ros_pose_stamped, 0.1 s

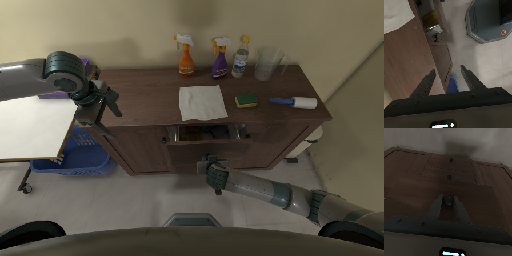R 469 -81 658, 60 3 -80, -5 100 0, 34. L 476 282 941, 14 -1 -99, -99 9 -14, 80. Base. Head 0 56. Camera 124 1 1445, 56 0 -83, 0 -100 0
right_pose: {position: {x: 0.4689, y: -0.0810, z: 0.6581}, orientation: {x: -0.022, y: 0.947, z: 0.006, w: 0.319}}
right_gripper: {position: 0.0342}
left_pose: {position: {x: 0.4761, y: 0.2815, z: 0.9413}, orientation: {x: -0.674, y: 0.735, z: -0.053, w: 0.047}}
left_gripper: {position: 0.0800}
base: {forward: 0.0000, left: 0.0000, turn_left: 0.000}
head: {pan: 0.000, tilt: 0.977}

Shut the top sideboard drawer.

right_pose: {position: {x: 0.5035, y: -0.0803, z: 0.6582}, orientation: {x: -0.020, y: 0.945, z: 0.005, w: 0.325}}
right_gripper: {position: 0.0000}
left_pose: {position: {x: 0.4762, y: 0.2814, z: 0.9413}, orientation: {x: -0.674, y: 0.735, z: -0.053, w: 0.047}}
base: {forward: -0.0001, left: 0.0002, turn_left: 0.000}
head: {pan: 0.003, tilt: 0.975}
